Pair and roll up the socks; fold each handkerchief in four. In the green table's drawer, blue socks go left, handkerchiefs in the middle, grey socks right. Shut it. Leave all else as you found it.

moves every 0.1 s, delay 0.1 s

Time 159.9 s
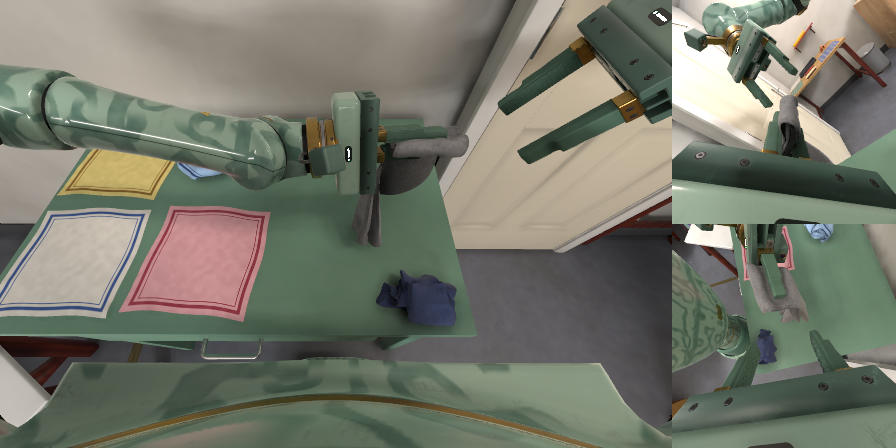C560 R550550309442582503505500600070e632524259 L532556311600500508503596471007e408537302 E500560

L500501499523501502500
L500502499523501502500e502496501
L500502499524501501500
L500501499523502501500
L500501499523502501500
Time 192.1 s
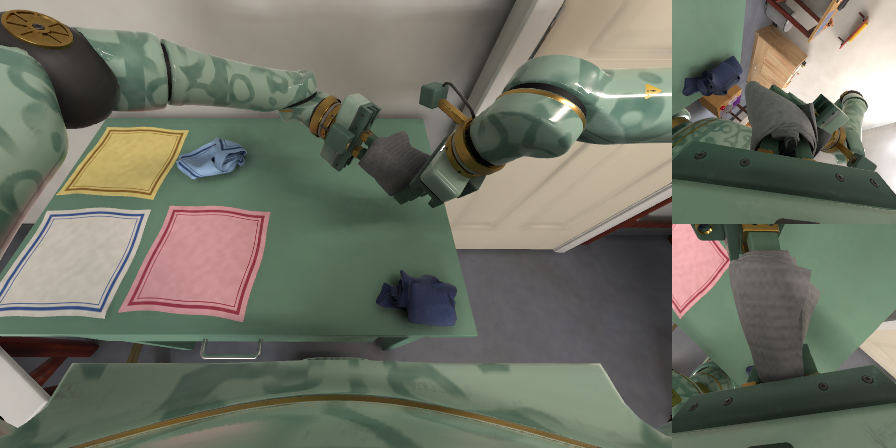C560 R529589317466590525560500580026e617528284 L526579319578522442541411521012e434535308 E500560

hold
R500500499500500500497
R500500500500500500493
hold
R500499499500500500494
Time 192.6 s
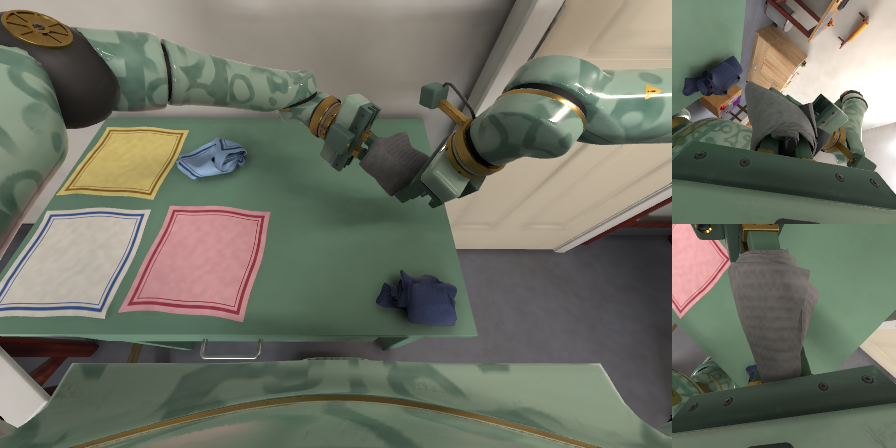C560 R529589317466590525560500580016e617528283 L526579319578522442541411521012e434535308 E500560

hold
R500499499500500500497
hold
R499500500500499500497
hold
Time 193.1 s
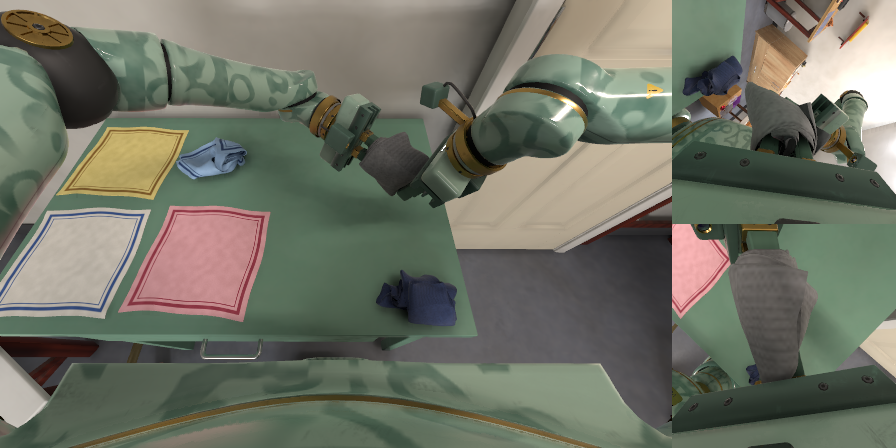C560 R529589317466590525560500580003e617528283 L526579319578522442541411521012e434535308 E500560

hold
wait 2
R499499499500500500540
R499499499500500500540
R499499499500500500540
R500500499500500500517
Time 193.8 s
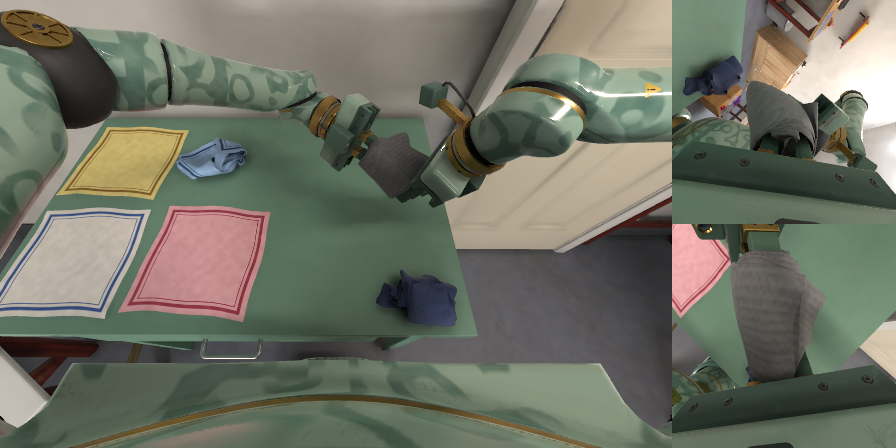C560 R529589317466591525559500581043e617528284 L526579319578522442541411521012e434535308 E500560

hold
hold
R500499500500500500540
R501499500
R501499501501500500512 L500499500500500500510
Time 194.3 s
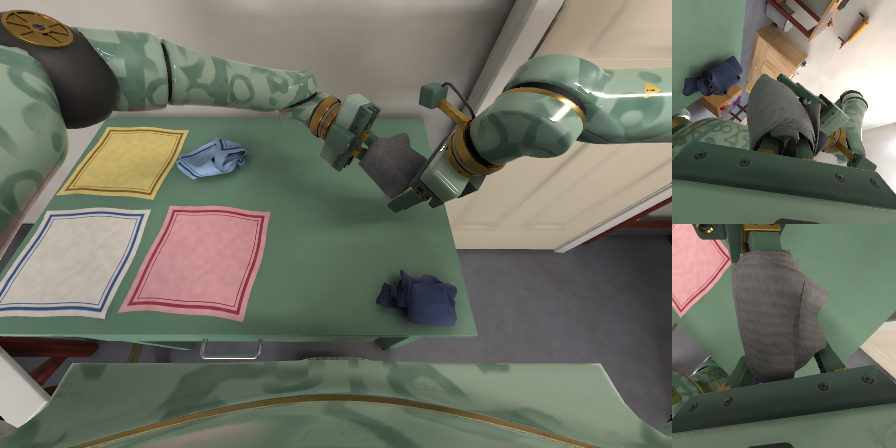C560 R529589317466591525559500581090e617528283 L526579319578522442541411521012e434535308 E500560

R501500501 L501500499
L502500498
L504501496
R500499500 L504501496500500500490
L504500496
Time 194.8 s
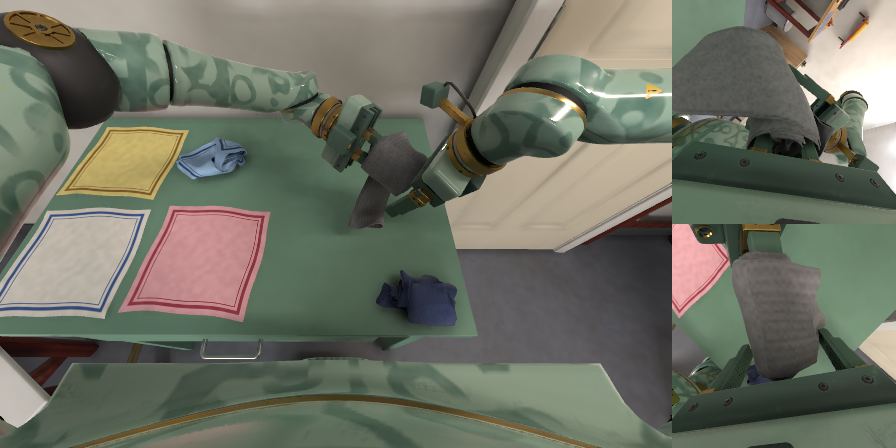C560 R529589318466590526559500581093e617528283 L527579318578522442541411521022e435535309 E500560

L504500497
L503500497
L502500498
hold
hold
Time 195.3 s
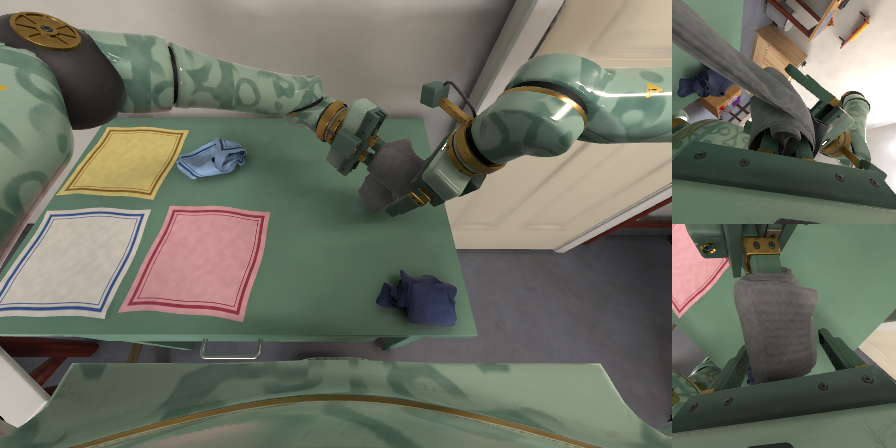C560 R529589318466590526559500581093e617528283 L529579317578522442541411521012e435535309 E500560

hold
hold
hold
hold
hold
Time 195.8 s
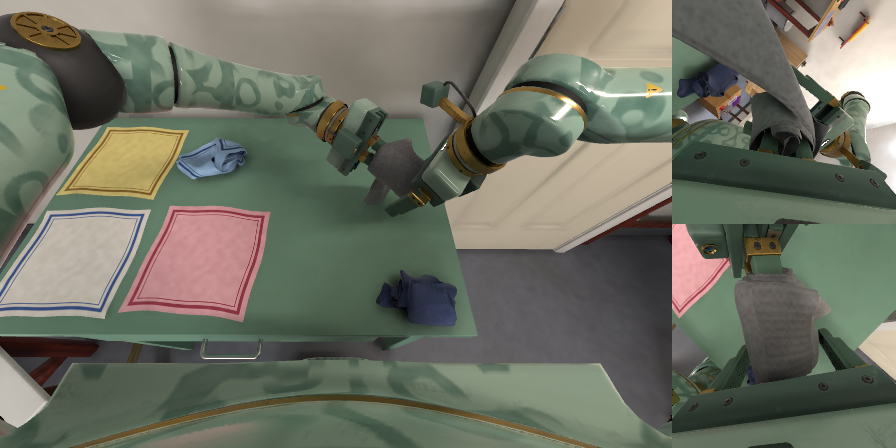C560 R529589318466590526559500581093e617528283 L529579317578522442541411521012e435535309 E500560

hold
hold
hold
hold
hold
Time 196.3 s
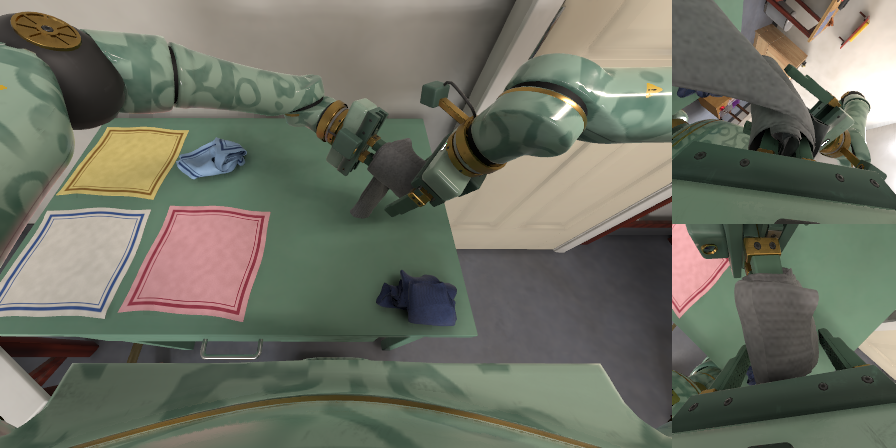C560 R529589318466590526559500581093e617528283 L529579317578522442541411521012e435535309 E500560

hold
hold
hold
hold
hold
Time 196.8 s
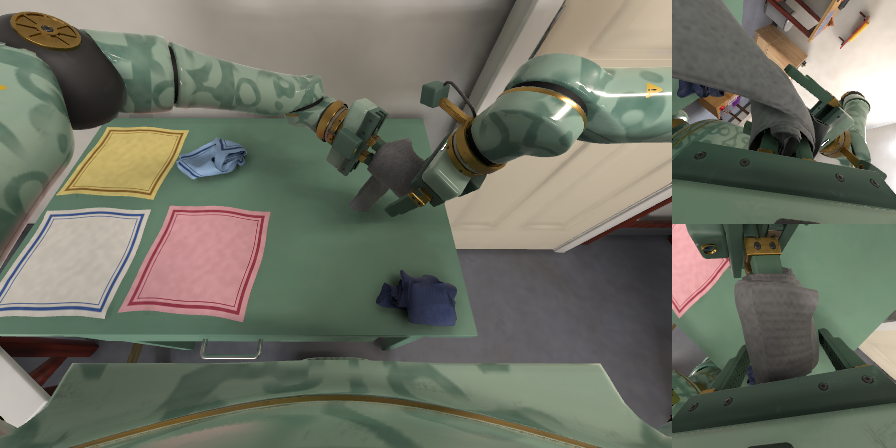C560 R529589318466590526559500581093e617528283 L529579317578522442541411521012e435535309 E500560

hold
hold
hold
hold
hold
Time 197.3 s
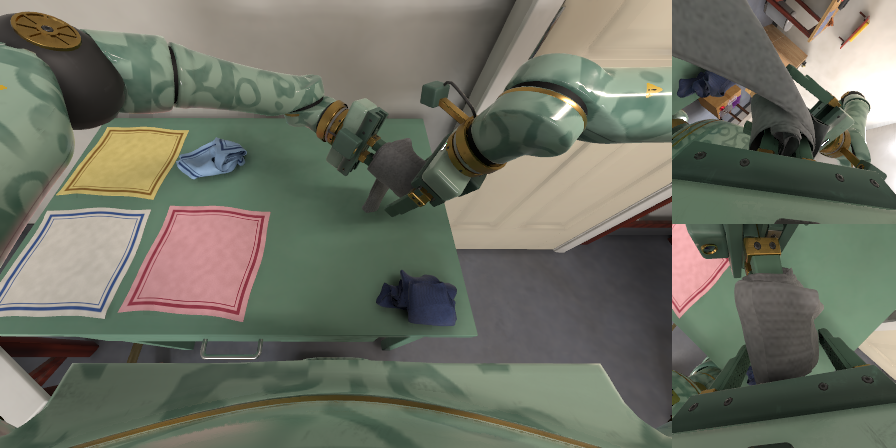C560 R529589318466590526559500581093e617528283 L529579317578522442541411521012e435535309 E500560

hold
hold
hold
hold
hold
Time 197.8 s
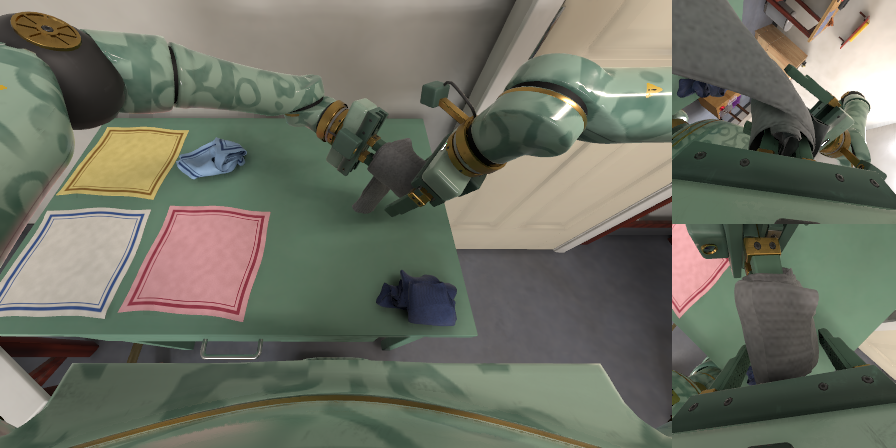C560 R529589318466590526559500581093e617528283 L529579317578522442541411521012e435535309 E500560

hold
R499500499500500500480
R499500499500500500460
R499500499
R498500499500500500480
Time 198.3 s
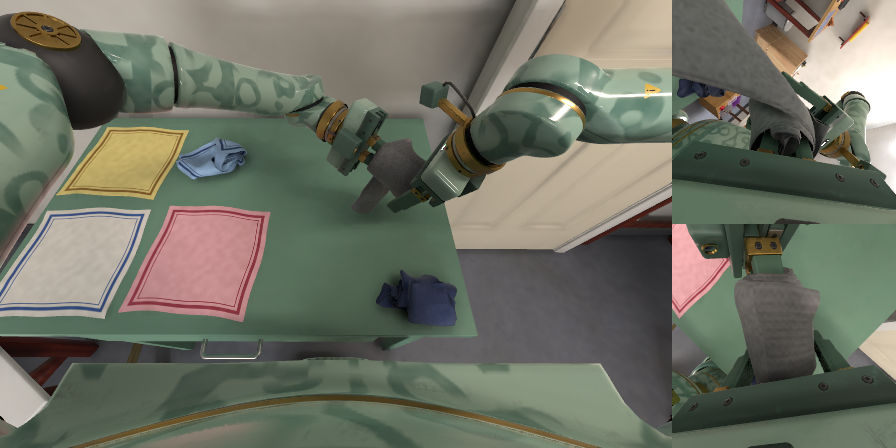C560 R529589318466590525559500581056e617528283 L529579317578522442541411521012e435535309 E500560

hold
hold
R499499499500500500490
R499500499500500500490
R498500499500500500490
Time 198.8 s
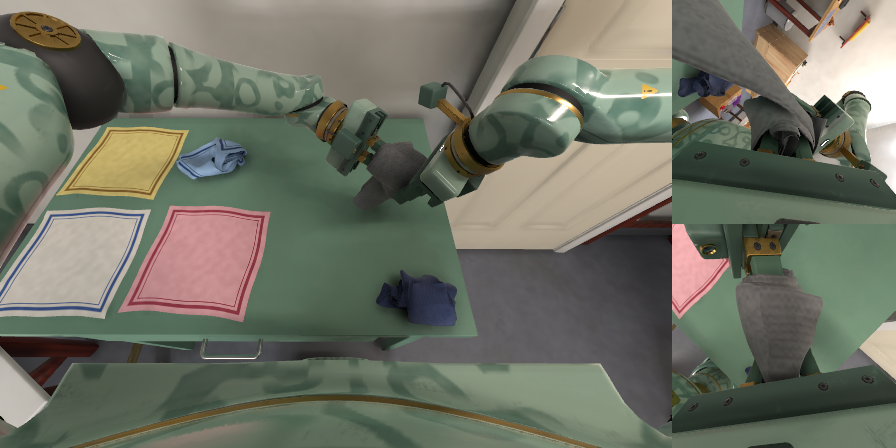C560 R529589318466590525560500580028e617528284 L528579317578522441541411521012e435535309 E500560

R498499499500500500490
R497499498500499500490
R497499498500499500490
R497499497500499500492 L504500500
R497499498500499500492
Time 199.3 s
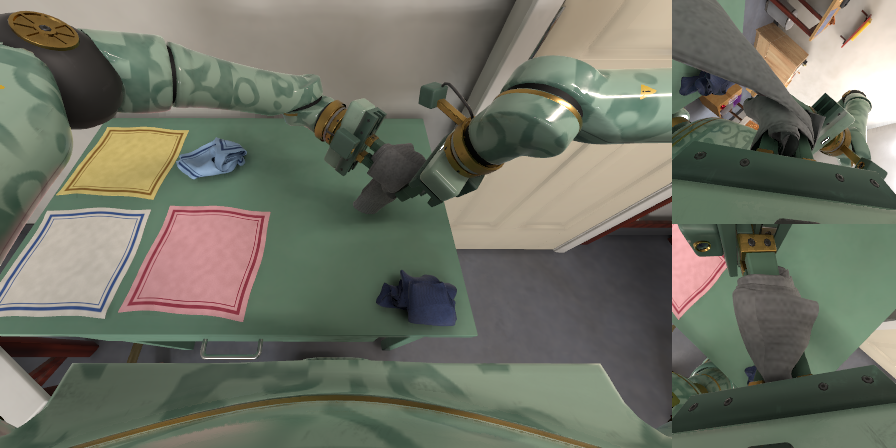C560 R529590318466591526560500580013e617528284 L528579317577522441542411521013e435535309 E500560

R496498497500499500494
R496498497500499500494
R496498497500498500494
hold
hold
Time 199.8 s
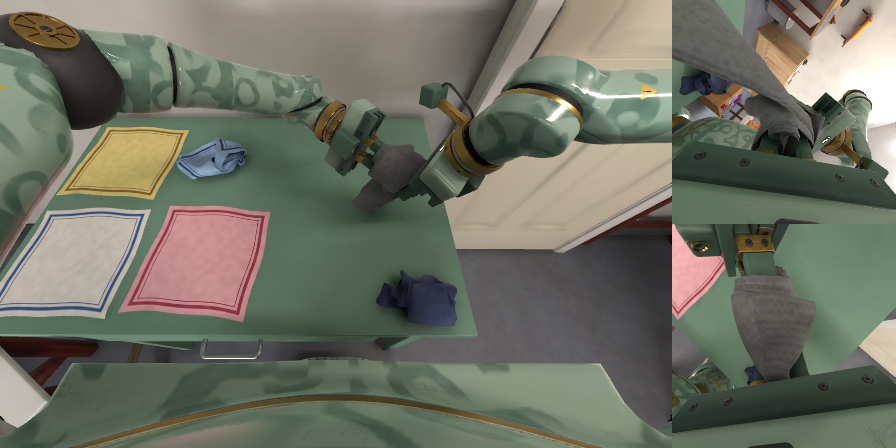C560 R529590318466591525560500580012e617528284 L528579317577522441541411521013e435535309 E500560

hold
hold
hold
L503499502
L501499503
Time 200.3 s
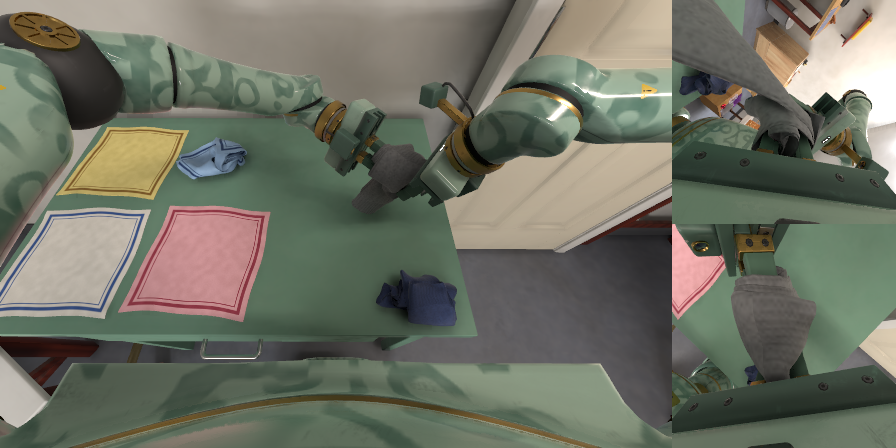C560 R529590318466591525560500580012e617528284 L528579317577522441541411521013e435535309 E500560

L499498505
R496499497500499500500 L496498507
R497499497 L495497509
L494497509
L493497510
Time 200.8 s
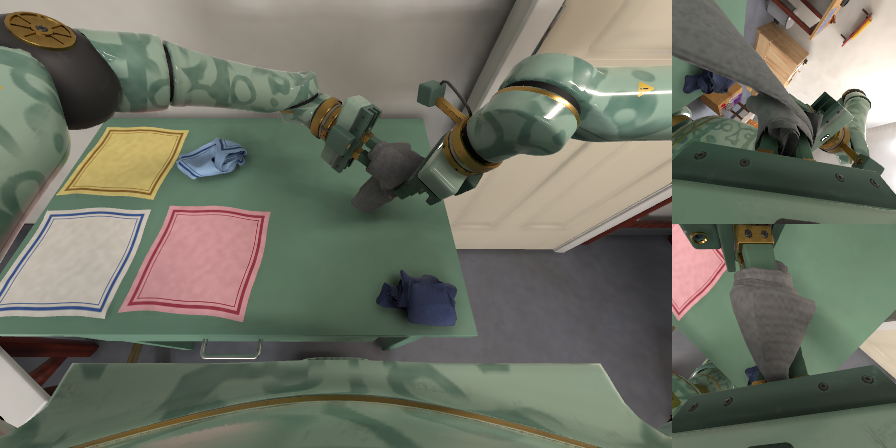C560 R528589319466590526560500580011e616528284 L525579319577522440541411521013e434535308 E500560

L492497510
L492496508
L492497507
L494497506
L495498503
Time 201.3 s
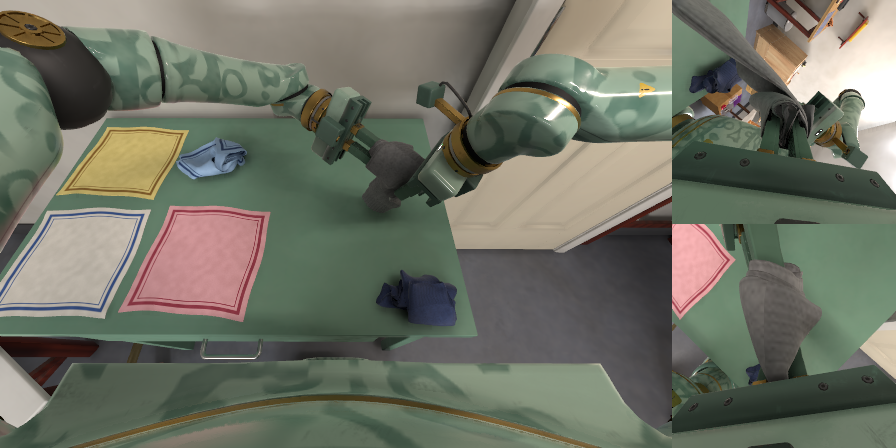C560 R528589318466591525559500580010e616528284 L522577323578522442541411521012e432535308 E500560

hold
hold
L500499500
hold
hold
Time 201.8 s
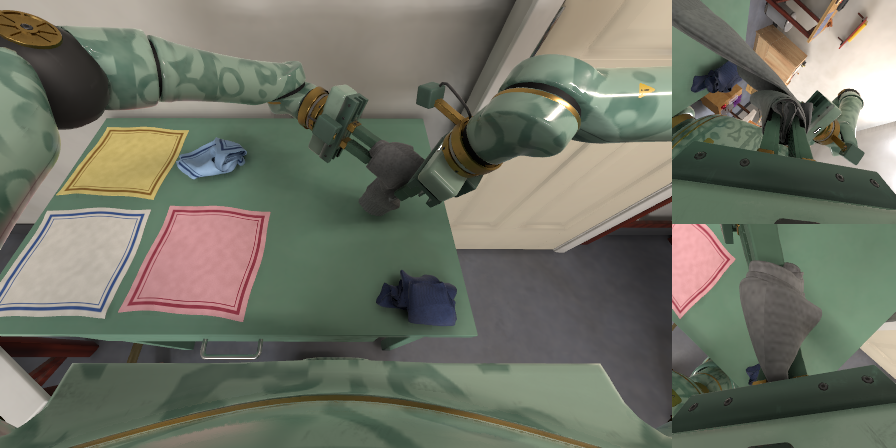C560 R528589318466591525559500580010e616528284 L521577323578522442541411521012e432535308 E500560

hold
hold
hold
hold
hold
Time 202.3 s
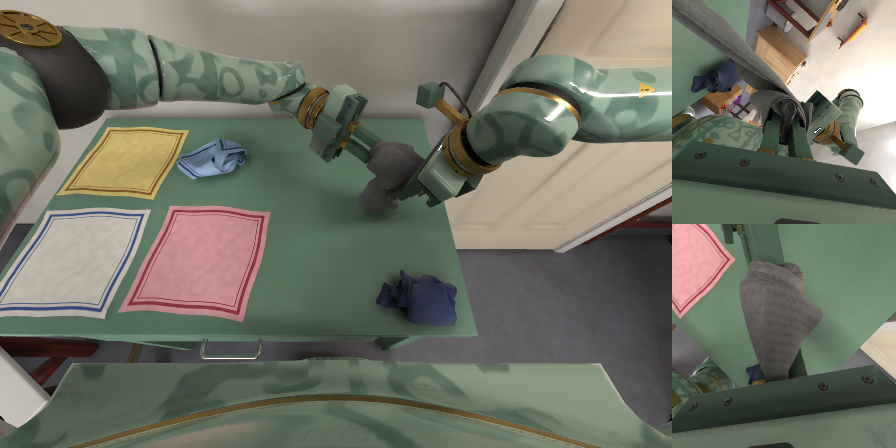C560 R528589318466591525559500580010e616528284 L521577323578522442541411521012e432535308 E500560

hold
hold
hold
hold
hold
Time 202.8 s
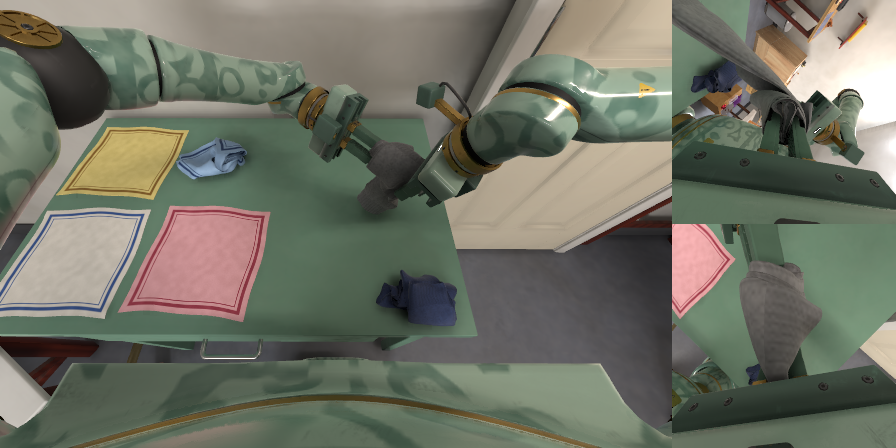C560 R528589318466591525559500580010e616528284 L521577323578522442541411521012e432535308 E500560

hold
hold
hold
hold
hold
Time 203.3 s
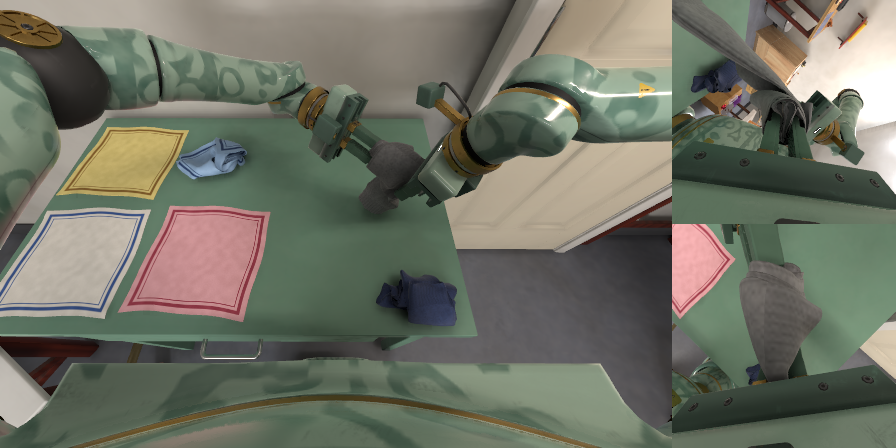C560 R528589318466591525559500580010e616528284 L521577323578522442541411521012e432535308 E500560

hold
hold
hold
hold
hold
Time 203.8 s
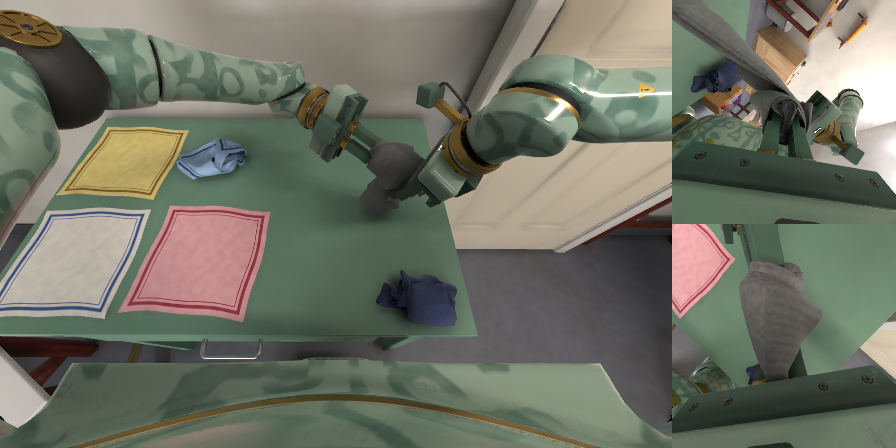C560 R528589318466591525559500580010e616528284 L521577323578522442541411521012e432535308 E500560

hold
hold
hold
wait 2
L497499502
L494498504
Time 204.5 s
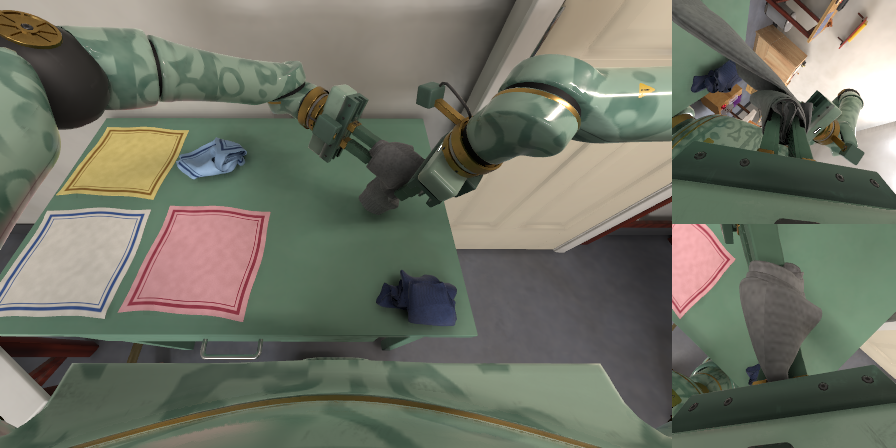C560 R528589318466591525559500580010e616528284 L521577323578522442541411521012e431535308 E500560

L490497507
L487496509
L486496509
L487496509
L490496507
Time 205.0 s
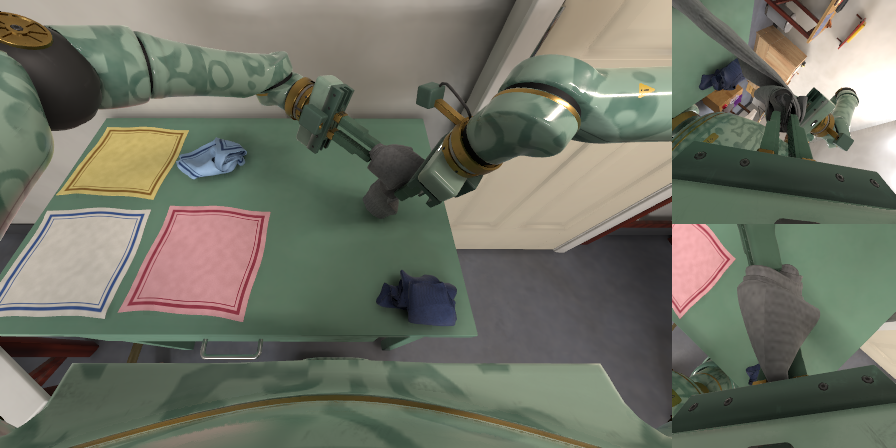C560 R528589318466591525559500581010e616528284 L514575328578522442541411521012e429535308 E500560

L492497505
L496498502
hold
hold
hold
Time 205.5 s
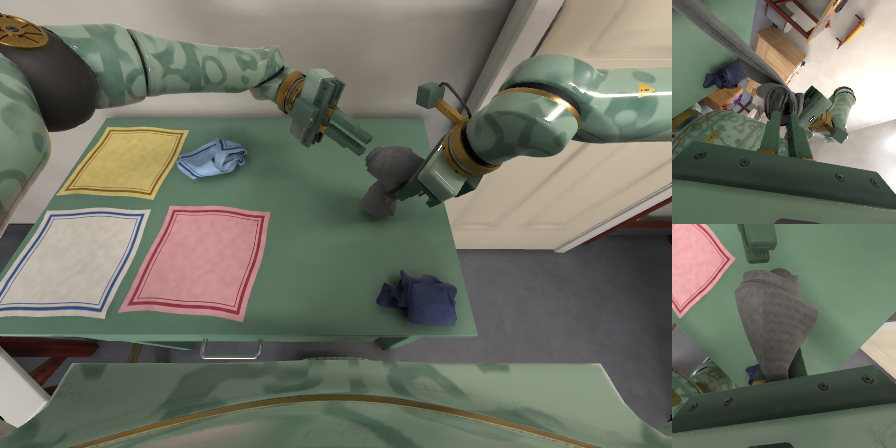C560 R528589318466591525559500581010e616528284 L512575330578522442541411521012e429535308 E500560

hold
hold
hold
hold
hold
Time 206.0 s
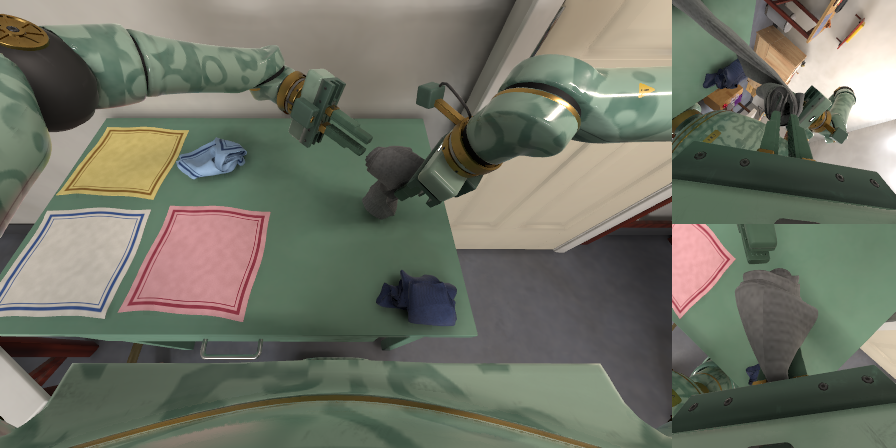C560 R528589318466591525559500581010e616528284 L512575329578522442541411521012e429535308 E500560

hold
hold
hold
hold
hold
hold
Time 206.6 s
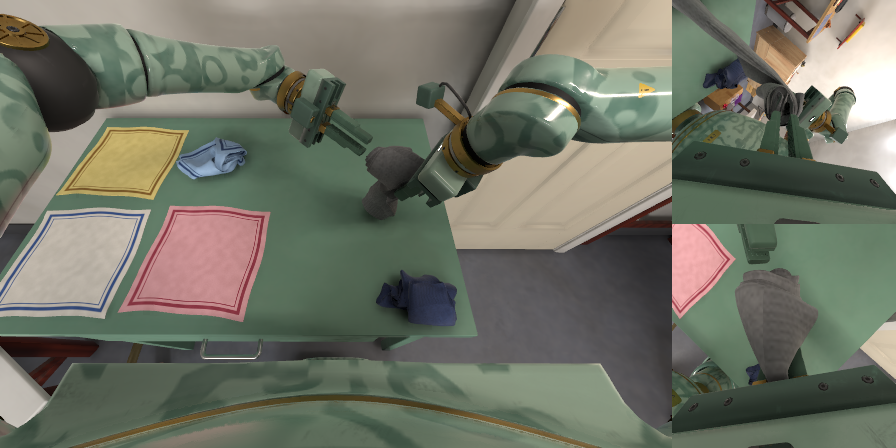C560 R528589318466591525559500581010e616528284 L512575329578522442541411521012e429535308 E500560

hold
hold
hold
L496499500491492506500
L491498501481485511500
L488497500477483513500e476483494
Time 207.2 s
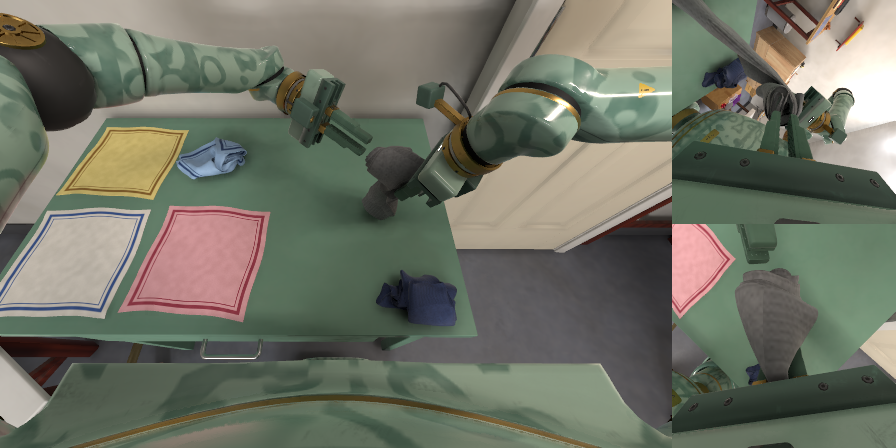C560 R528589318466591525559500581010e616528284 L511574330581522446544416532012e424533307 E500560

L488497500476483512500e478483494
L489497501476484511500
L489498501475486510500
L488497500474487509500
L488497499475489508500
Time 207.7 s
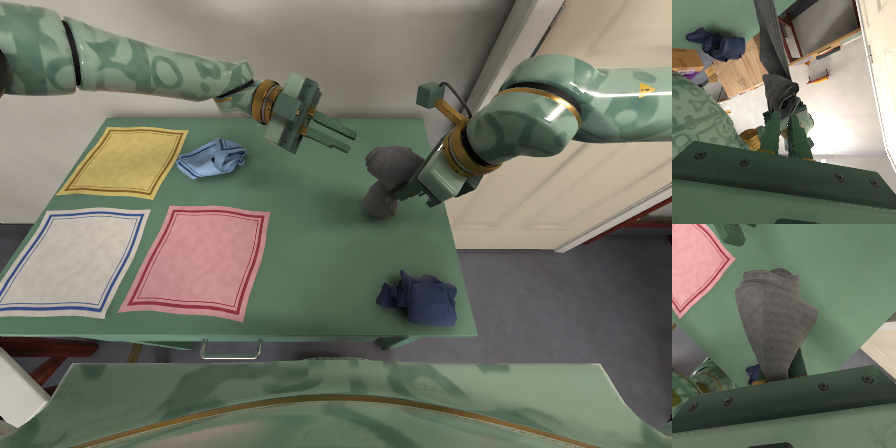C560 R528589318466591525559500581010e616528284 L505573330591519463542451577012e413526304 E500560

L488497499475491508500e486497494
L489497499475493507500e488500495
L488498498474495507500e490502496
L487498498474497506500e491505497
L488497498474499506500e494505498
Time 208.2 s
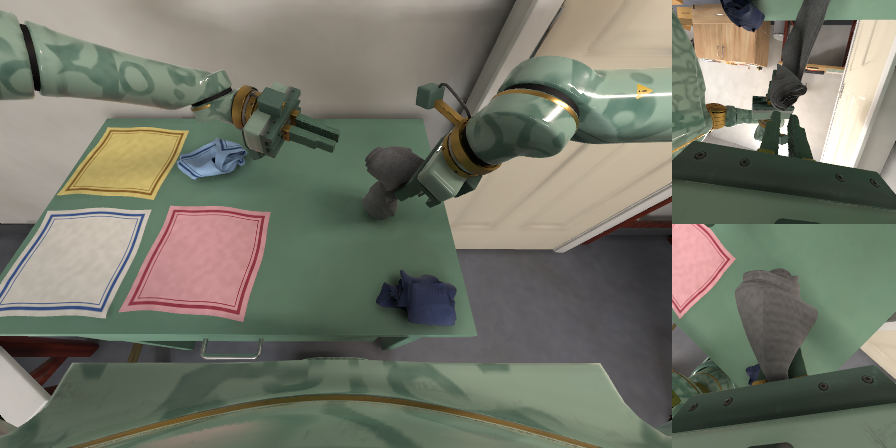C560 R528590318466591525559500581010e616528284 L498572330594515468532499595012e407526301 E500560

L488497498474500506500e494507498
L488496497473501506500e495506498
L487497497473502507500e496508499
L487497497474503507500e497510500
L487497497474503507500e498508500
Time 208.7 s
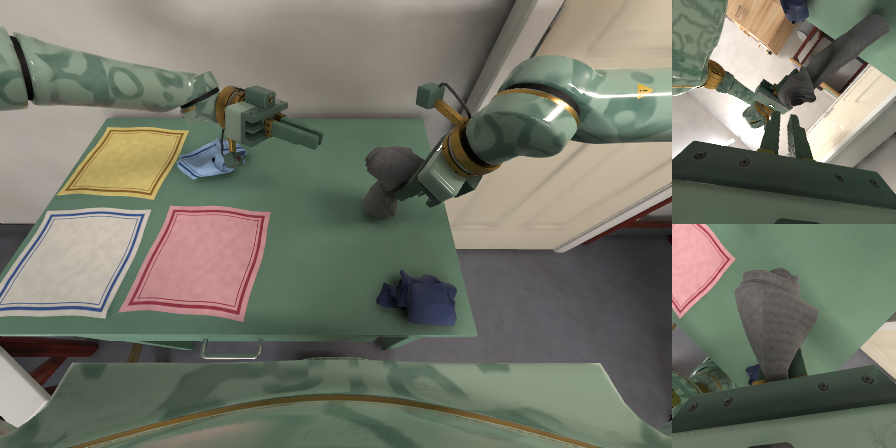C560 R528589318466591525559500580010e616528284 L492571329592509462530548583012e404530300 E500560

L487497497473503507500e499507500
L488497497474503507500e497510499
L488497497474504508500e498508499
L488497497474504509500e499506500
L488497497474504509500e497509499
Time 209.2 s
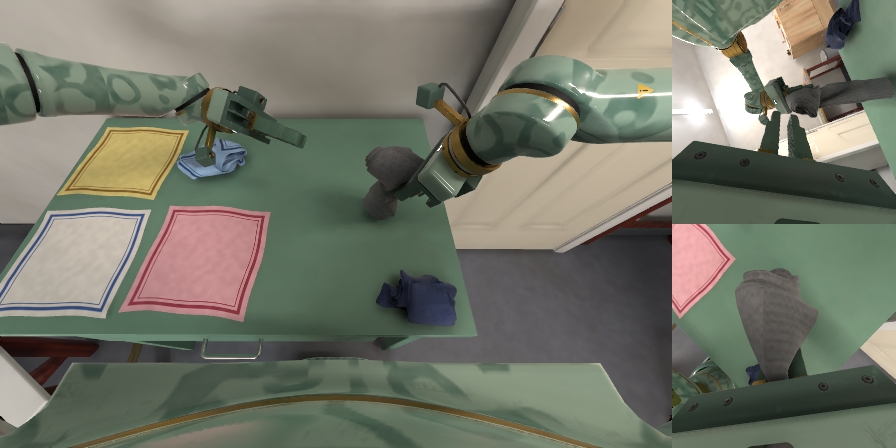C560 R528590318466591525559500580010e616528284 L485569328589501454524585548012e403533300 E500560

L487497498474504509500e496510498
L487496498475504510500
L488497497475505511500
L488497497475506511500e498508498
L487497497475506512500
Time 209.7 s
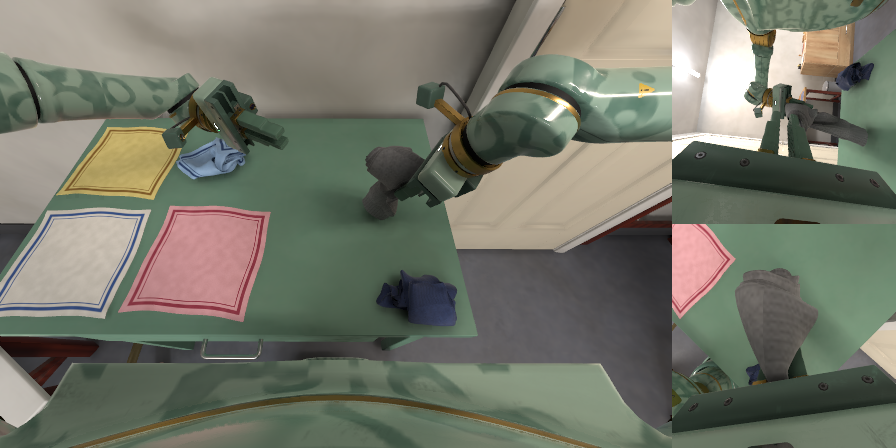C560 R528589318466591525559500580010e616528284 L478568326585494448507600501012e401537299 E500560

L487498497476506512500
L488498498476505513500
L488497498476506514500e497504498
L487497498477506514500e496505498
L487498497477506514500
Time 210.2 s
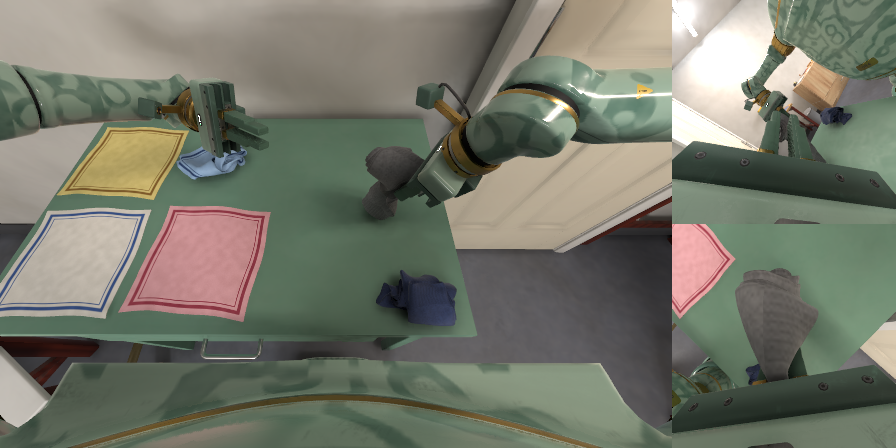C560 R528590318466591525559500581010e616528284 L471567326582490443482589458012e400539298 E500560

L488497497478506515500
L488497497478506515500
L487498498478505515500e496504497
L487498498478505516500e495504497
L487498498479505517500
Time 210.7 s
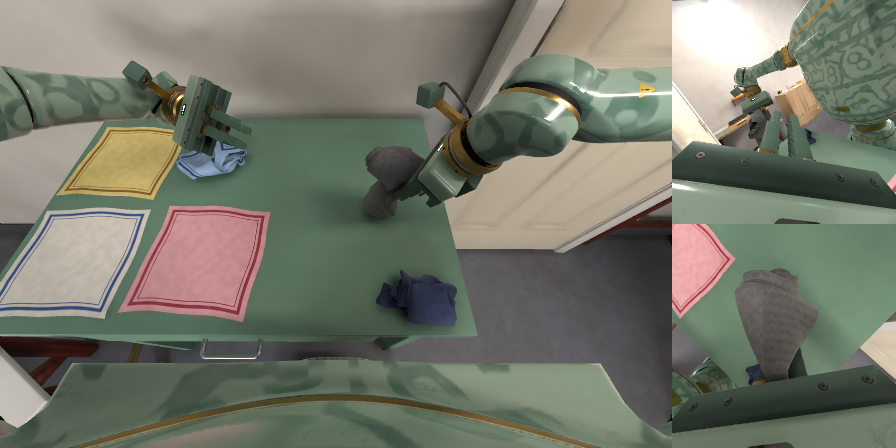C560 R528589318466591525559500581010e616528284 L464566325579489440455556430012e398539297 E500560

L488498498479506517500
L488498498479505516500e496504497
L488498497479505517500e494504496
L488498497481504516500e495500497
L493499498487503510500e499499499
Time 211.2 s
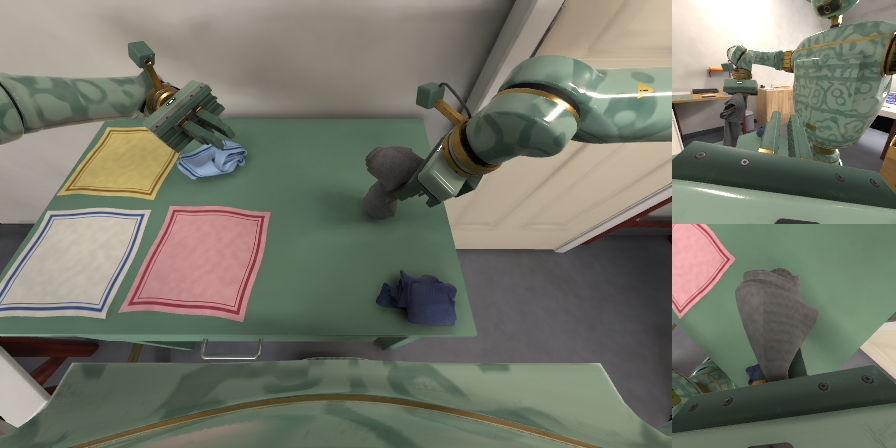C560 R528589318466591525559500581010e616528284 L457565324577489437438509422012e396539296 E500560

hold
hold
L500499500
hold
hold
hold
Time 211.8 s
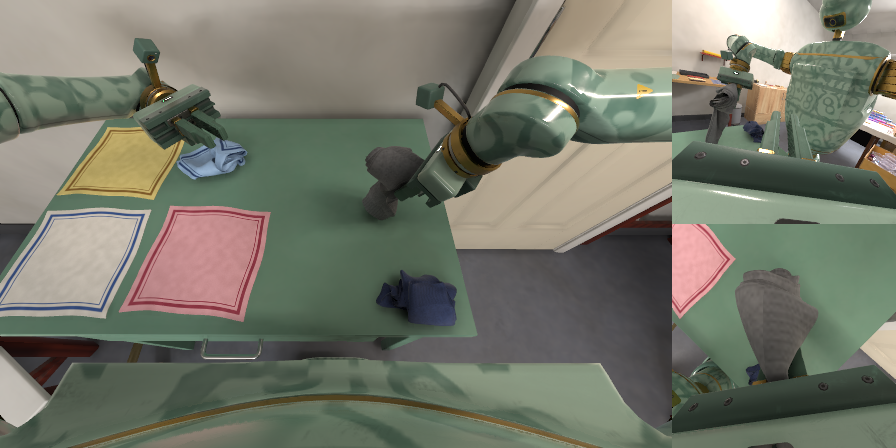C560 R528590318466591525559500580010e616528284 L456565324577489437436500423012e396539296 E500560

R495498495500497499500
R488496490499493498500
R480495484499489497500
R476495480498487496500
R475495479498486496500
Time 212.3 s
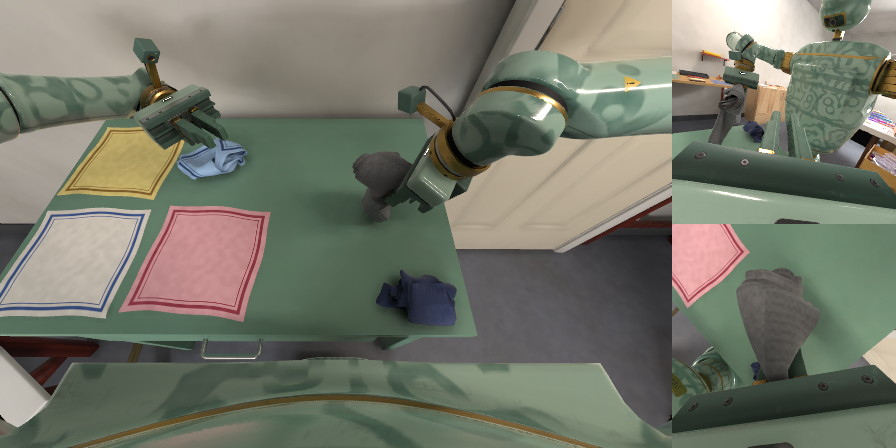C560 R521588312467593519547499588010e610525290 L456565324577489437436500423012e396539296 E500560

R476495480498485496500e473488517
R476497479498484496500
R476499479498485496500
R476500478498487496500
R475501477499488495500
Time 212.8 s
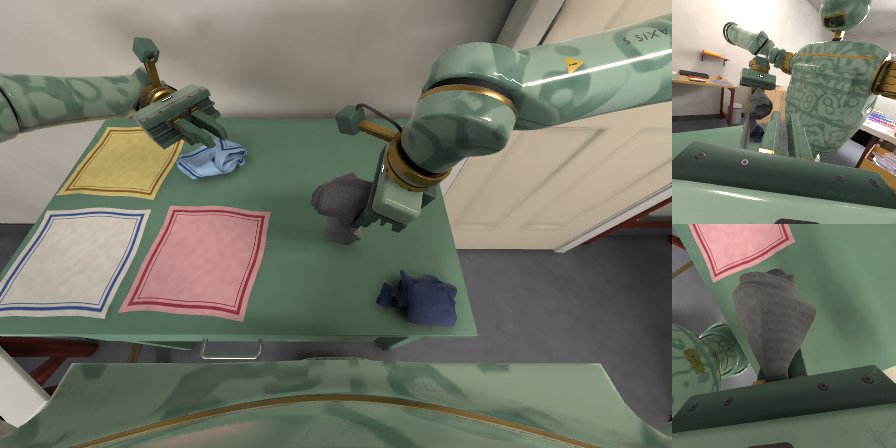C560 R507587300471596507522500598010e594520299 L456565324577489437436500423012e396539296 E500560

R477502479499488495500
R481503483499488496500
R490506492499492498500
R497510499500496499500
R500515505500498499500
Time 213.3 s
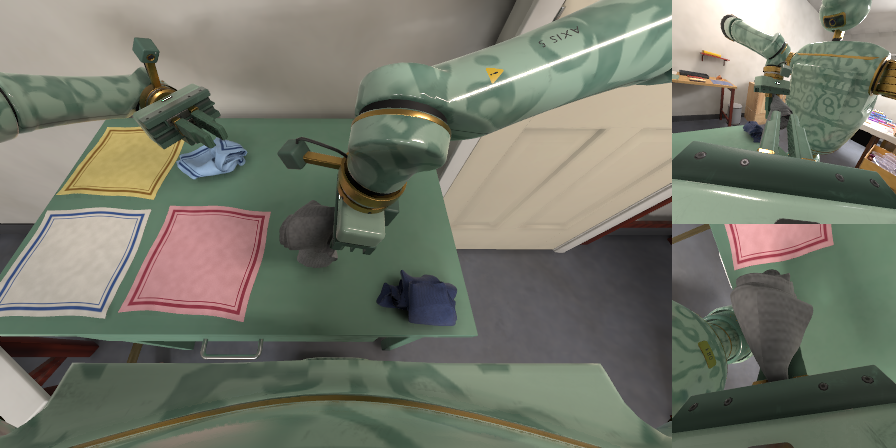C560 R499590294477597501506500600010e582520304 L456565324577489437436500423012e396539296 E500560

R501518509
R501519512
R502518514
R502518515
R501518515
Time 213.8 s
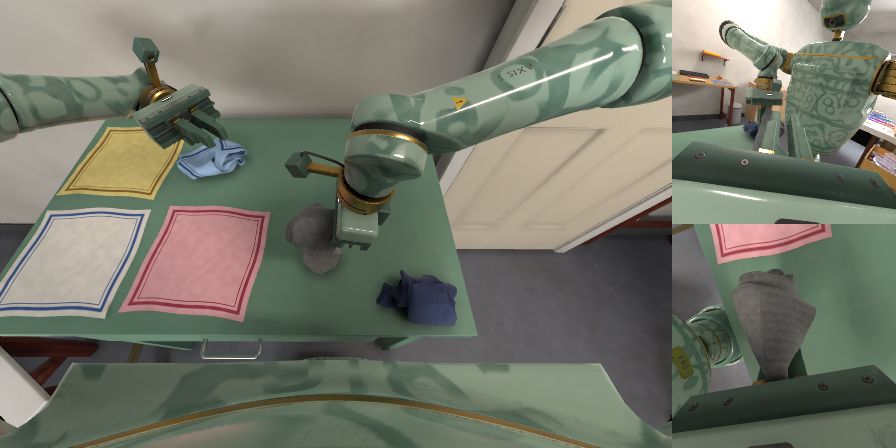C560 R500600301478598501505500600010e582526305 L456565324577489437436500423012e396539296 E500560

R501518517
R502518519
R502518519
R502517519
R501517519
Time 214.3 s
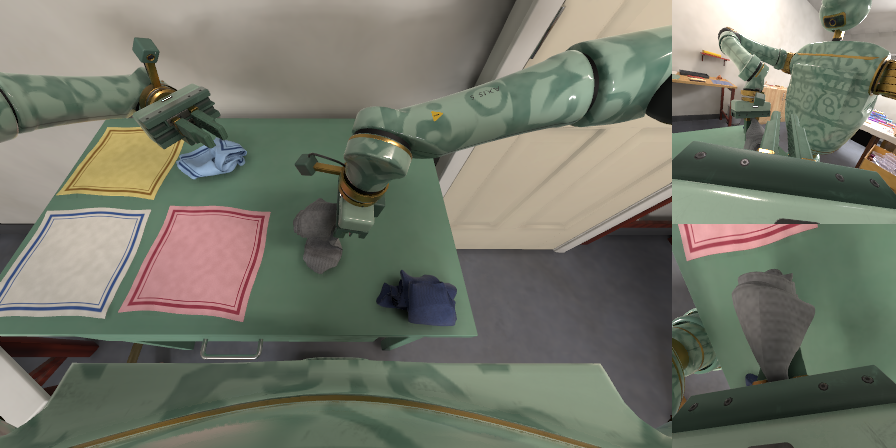C560 R501610311478598501505500600010e581533305 L456565324577489437436500423012e396539296 E500560

R501516519
R501516518
R502516518
R502515516
R501514515
